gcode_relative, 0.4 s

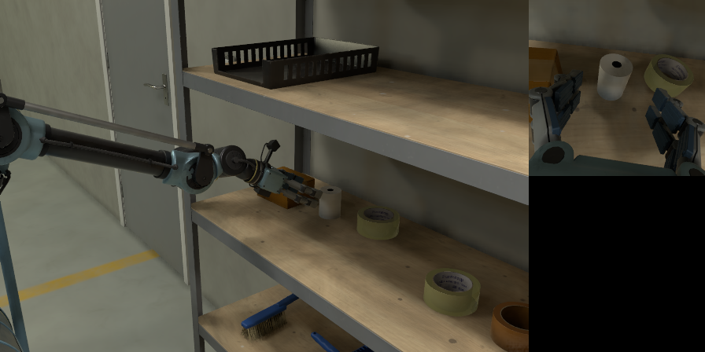R 303 908 89, 18 86 -47, 98 -20 0, 96. Camera 1365 16 667, -76 54 -36, 58 81 -1

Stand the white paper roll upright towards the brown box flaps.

G91 G1 X0.0 Y8.4 Z-4.4 A0.0 B0.0 C0.0 S85.8
